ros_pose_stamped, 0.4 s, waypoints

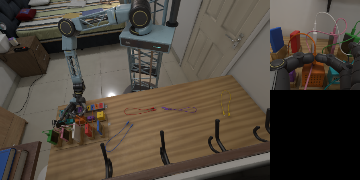R 661 -330 120, 88 46 -8, 46 -89 2, 1, tips 0 -14 157, 30 96 176, 0 10 160, -30 96 175. Camera 904 252 1016, -54 -21 -81, -31 95 -4
pose: {position: {x: 0.6610, y: -0.3300, z: 0.1196}, orientation: {x: -0.712, y: -0.182, z: -0.660, w: 0.154}}
gripper: {position: 0.0009}
thumb: {thumb_x: 0.0000, thumb_y: -0.0139, thumb_z: 0.1573}
index: {index_x: 0.0303, index_y: 0.0958, index_z: 0.1758}
middle: {middle_x: 0.0000, middle_y: 0.0103, middle_z: 0.1603}
ring: {ring_x: -0.0303, ring_y: 0.0961, ring_z: 0.1750}

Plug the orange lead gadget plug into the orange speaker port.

pose: {position: {x: 0.6599, y: -0.3294, z: 0.1122}, orientation: {x: -0.715, y: -0.173, z: -0.657, w: 0.161}}
gripper: {position: 0.0000}
thumb: {thumb_x: 0.0000, thumb_y: 0.0052, thumb_z: 0.1441}
index: {index_x: 0.0303, index_y: 0.0955, index_z: 0.1759}
middle: {middle_x: 0.0000, middle_y: -0.0207, middle_z: 0.1364}
ring: {ring_x: -0.0303, ring_y: 0.0943, ring_z: 0.1758}
